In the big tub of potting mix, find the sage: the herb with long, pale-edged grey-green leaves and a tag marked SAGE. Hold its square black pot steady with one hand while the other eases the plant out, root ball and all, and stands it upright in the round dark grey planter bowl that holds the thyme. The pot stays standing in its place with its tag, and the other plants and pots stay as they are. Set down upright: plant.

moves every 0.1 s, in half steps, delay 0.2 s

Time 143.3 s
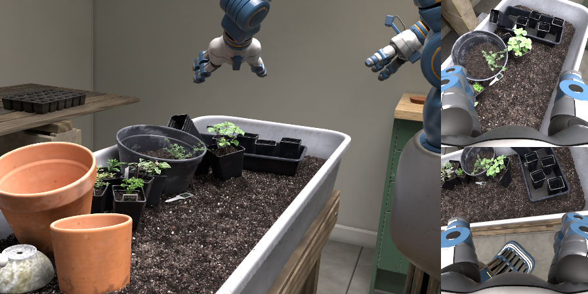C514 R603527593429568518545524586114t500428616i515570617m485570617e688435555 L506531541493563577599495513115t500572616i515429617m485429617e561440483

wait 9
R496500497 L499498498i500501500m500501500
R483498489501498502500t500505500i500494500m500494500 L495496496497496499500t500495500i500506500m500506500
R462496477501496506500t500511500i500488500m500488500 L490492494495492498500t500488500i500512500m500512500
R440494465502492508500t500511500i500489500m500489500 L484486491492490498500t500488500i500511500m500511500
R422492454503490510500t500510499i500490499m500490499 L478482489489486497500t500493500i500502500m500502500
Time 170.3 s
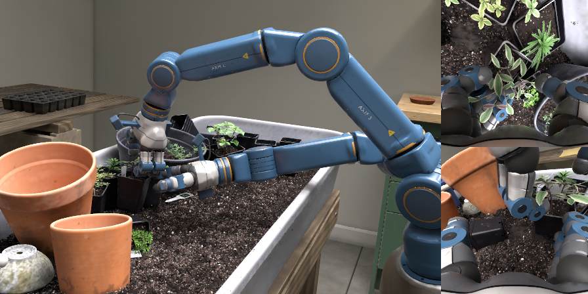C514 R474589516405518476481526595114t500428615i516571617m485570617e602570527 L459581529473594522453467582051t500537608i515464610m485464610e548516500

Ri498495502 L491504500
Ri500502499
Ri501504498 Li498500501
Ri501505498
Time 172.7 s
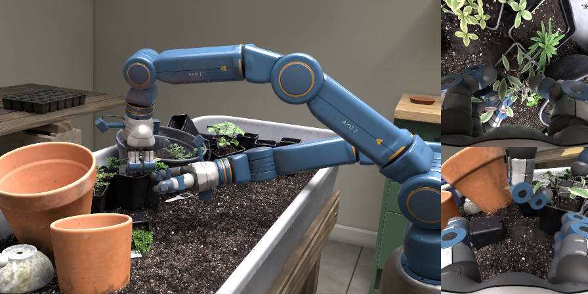C514 R474590516405518475480527594114t500428615i515570617m485570617e602570527 L456583530489597523462475589037t500530607i516471609m484470608e538528503

Lt500498499i499502499m501502500
L500502500500502500500t500498500
L503502501499506498500
L504502500501508497500
L506502499501508497500i499502500
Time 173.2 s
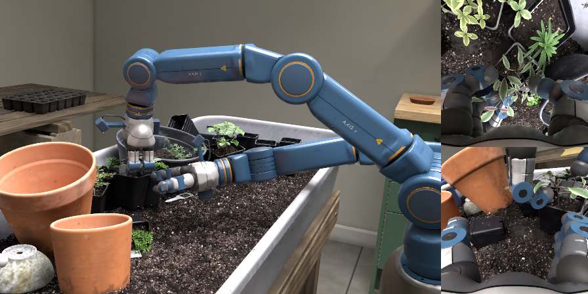C514 R474590516405518475480527594114t500428615i515570617m485570617e602570527 L456582530490597523463475590034t500528607i516472608m484471608e538528503

L506502499499508498500t500498500m501502500
L504502498496506497500t500498499i499503500
L502504499498506496500t500497499m501502500
Lt500497499i499503499m501502499
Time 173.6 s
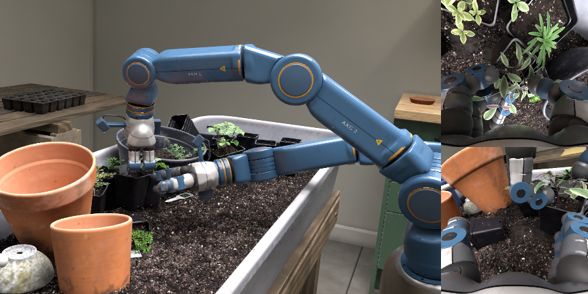C514 R474590516405518475480527594114t500428615i515570617m485570617e602570527 L457582530493597523468476592032t500527607i516473608m484473608e537528503

Lt500496499i499504499m501503499
hold
L499504498t500496499i498504499m501503500
Lt500496499i498505499
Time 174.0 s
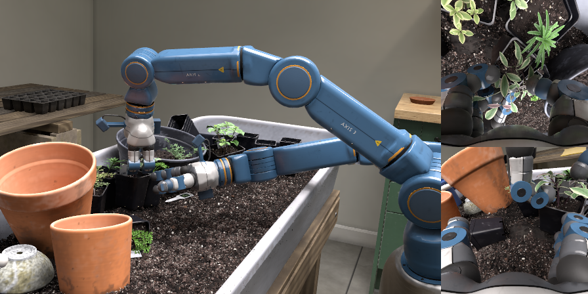C514 R474590516405518475480527594114t500428615i515570617m485570617e602570527 L457582530494597523470477592028t500525606i517474608m484475608e537530503

Lm501503500
Lt500496499i498505498
Lt500496499i498505498m501503499
hold
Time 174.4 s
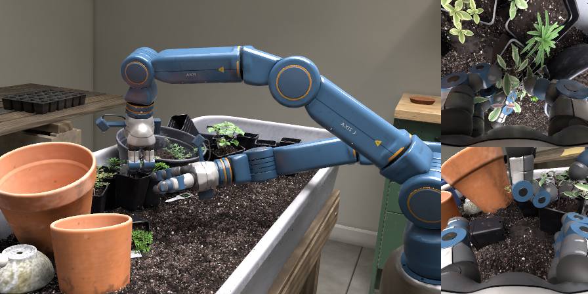C514 R474590516405518475480527594114t500428615i515571617m485570617e602570527 L458582530494597523470477592023t500523605i517477608m484478608e537530503

Lt500497499
Lt500497499i499503499
Lm500501500
hold
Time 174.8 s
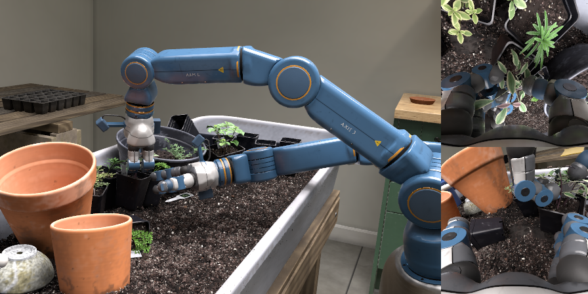C514 R474590516405518475480527594114t500428615i515571617m485570617e602570527 L457582530494597523470476592019t500521605i517479608m485480607e536530503

Lt500497499i498503499m500501500
Lm500501500
hold
Re499504507 Li498503499m500501500
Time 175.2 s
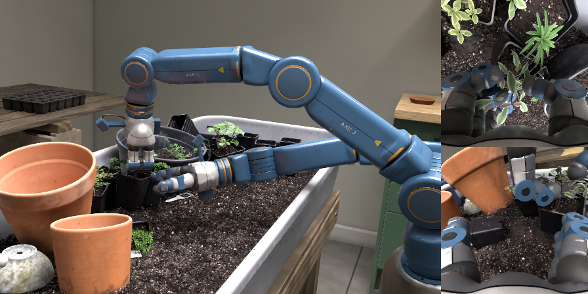C514 R474590516405518475480527594114t500428615i515571617m485570617e602570527 L457582530494597523470476592018t500521605i517480608m485481607e536530503

Lt500497499
Re502504512
Lm500501500
Re501506511 Lt500497499i498504499
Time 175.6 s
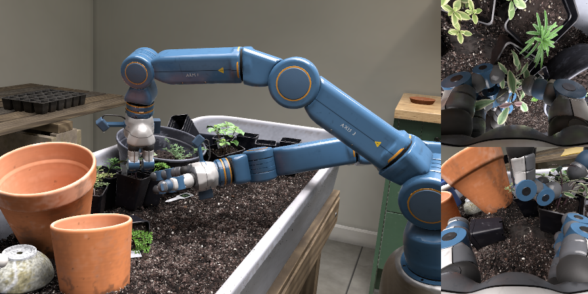C514 R474590516405518475480527594114t500428615i515571617m485570617e602571528 L457582530494597523470476592017t500520605i517480608m485481607e536530503

hold
hold
Re498506505 Lt500496499
R501502502t500502500i500497500m500496500 L500504496498498501500
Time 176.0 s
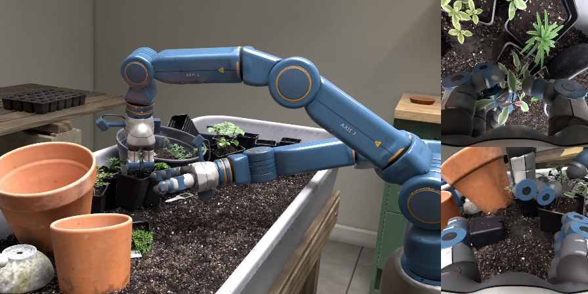C514 R474590516405518475480527594114t500428615i515570617m485570617e602572530 L457582530494597523470476592017t500520605i517480608m485482607e536530503

R508506507499500498500t500510500i500491500m500491500 L499500489498494505500m500501500
R515498503t500513500i500488500m500488500 L498498483500490509500i498504498
R516494505502504499500t500512500i500489500m500489500 L497496481500490509500
R511500508504510498500t500511500i500490500m500489500 L497496486501490511500t500496498i499505498m500501500
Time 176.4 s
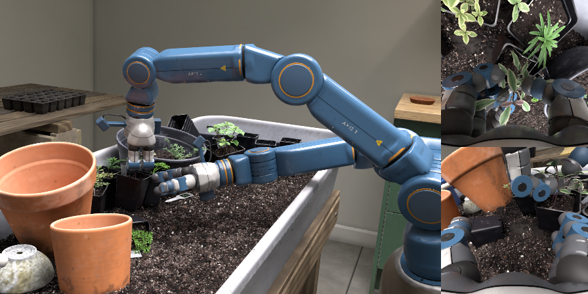C514 R475591517405519475480527594108t500434616i515565618m485564618e603571534 L457582529491597523468476592016t500520606i517480609m485482607e538528502

R504508511504514495500t500502500i500499500m500499500 L496496489500488512500
R500512512506516494500t500510501i500493501m500493501e497488490 L500496491500488512500t500498500i499504499m500499501
R499514514506520494500t500504500i500497500m500497500 L500496496500490509500t500499500i499503499m500498501
R497512515506522494500i500497499 L501498497500492509500
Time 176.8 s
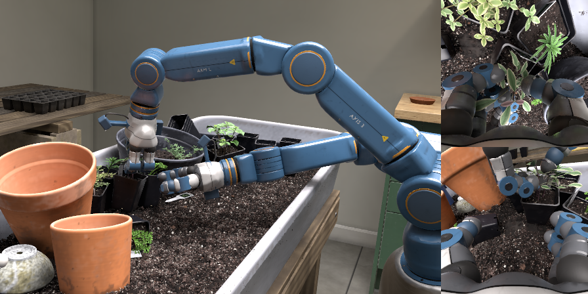C514 R477591519404521483489525596089t500444616i515556618m485555618e605569542 L457581526482596522462473589015t500519606i517480609m485483607e542522500

R497516515505522493500i500498499m500498499 L503498501500492509500
R497512515505520493500t500505500i500498500m500497500 L503498501499492507500
R498512513506516494500t500513499i500491500m500491500 L501498502500496504500
R499512510504514495500t500499500i500499500m500500499
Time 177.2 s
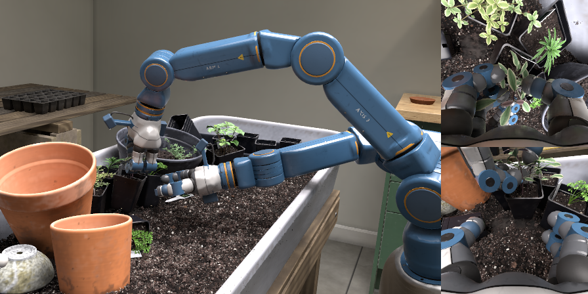C514 R476594522404526500505521598080t500448616i515552618m485551618e604567537 L457581525474594521459470586017t500520607i516480609m485482608e546518499

R499508507503512496500m500502500
R500504504503508496500
Rm500502500
hold
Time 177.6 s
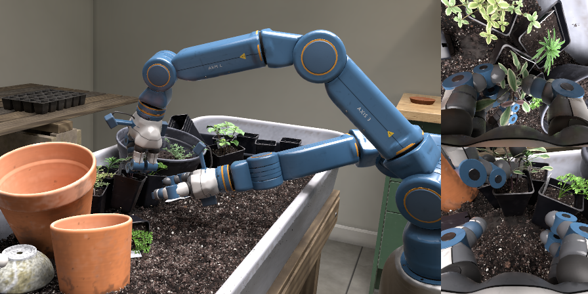C514 R476596524405529510515518597076t500451616i515549618m485549618e603568532 L457581526473594521458469585017t500520607i516480609m485481608e547517499

hold
R497500499 L512500498500498496500
R496500500501500502500 L525502496501498493500
R496500500 L529502495501500493500
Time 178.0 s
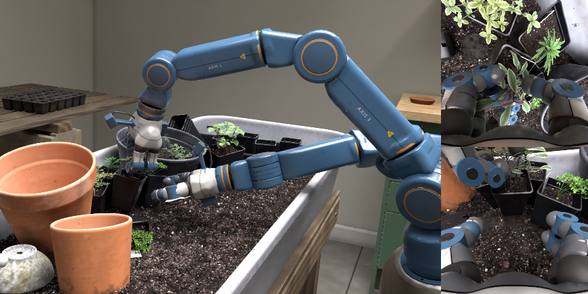C514 R476597524405530511516517597079t500448616i515550618m485550618e603568531 L457581526473594521458469585017t500520607i516480609m485481608e547517500

R496502500 L530504497501500490500
R496502500 L526506497501500490500t500498499m500501500
R496500500 L524506498500500491500t500497499i499503498
R495502498 L520508498501500493500t500497499i499504498m501502499
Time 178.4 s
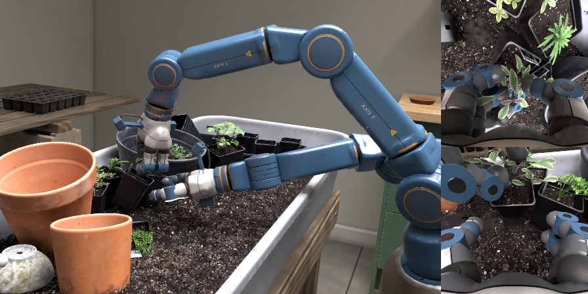C514 R475597525405529511516517597079t500448616i515550618m485550617e602571529 L464581525479595522455471585016t500519606i517481609m484481608e549514498

R494502501 L514508497501498493500m501502499
L508508498t500497499i499504498m501503499
L504506500m500502499
Lt500496498i498505497m500502499
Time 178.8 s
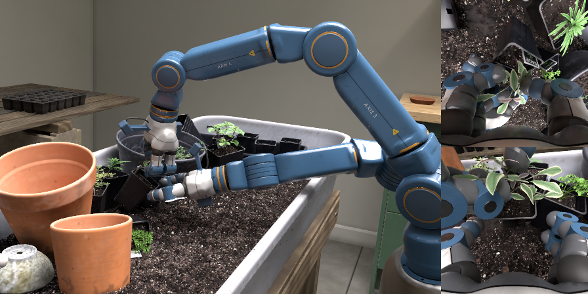C514 R473597525405529511516517597079t500448616i515550618m485550617e602574525 L467582524483596522453472584013t500518606i517481609m485483608e550513497

hold
L497504499
L488498502
L477492504
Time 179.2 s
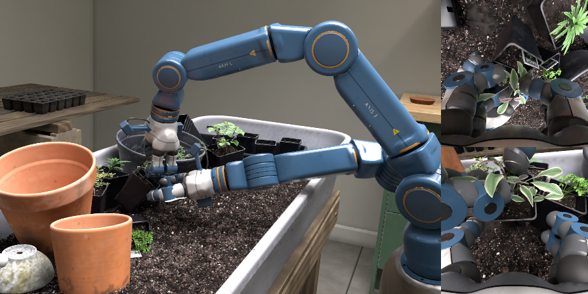C514 R473597525405529511516517597079t500448616i515550618m485550617e602574525 L468582525483596522453472584013t500517606i517481609m485483607e551513497

L474490503
L479488503
L488486502t500497499i499505498
L494486501t500499500i499503499m500499501
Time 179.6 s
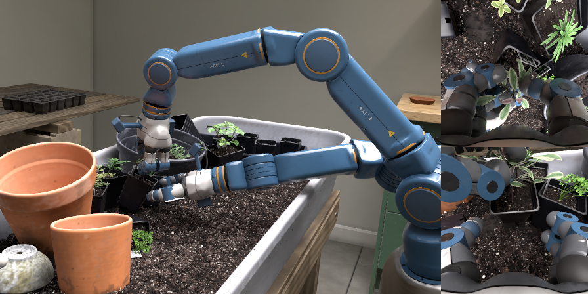C514 R473597525405529511516517597079t500448616i515550618m485550617e602574525 L463581525484596522453473584011t500517606i517482608m485484607e547516499

L502486499t500500501
L506488499m500498502
L506492499t500499499m500499501
hold
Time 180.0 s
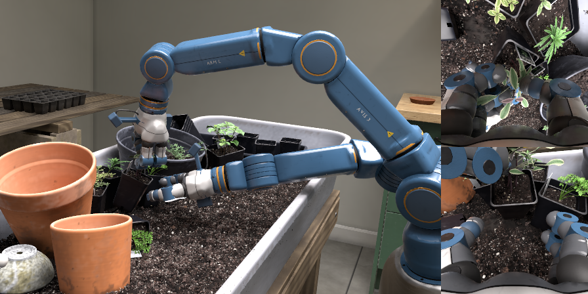C514 R473597525405529511516517597079t500448616i515550618m485550617e602574525 L462578525484596522453473584012t500518607i517482609m485484607e546517499

Lt500497498i499503499m500501500
hold
L503498501
L509500500500500491500t500496497i499504498m500501499
